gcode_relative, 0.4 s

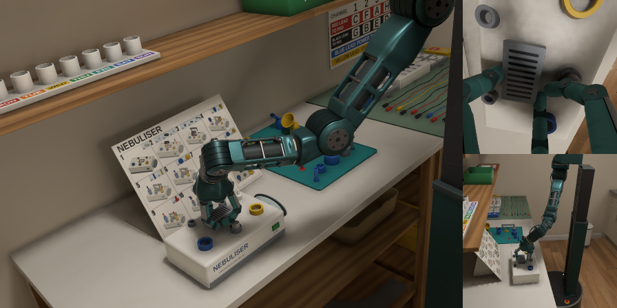R 289 462 101, 6 -2 -100, -99 14 -6, 37, tips 0 -58 152, 13 8 146, -6 4 152. Base. Camera -642 886 827, 78 -41 -47, -52 -84 -13

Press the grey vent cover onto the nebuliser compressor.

G91 G1 X-0.6 Y-1.5 Z-4.4 A0.0 B0.0 C0.0 S21.5
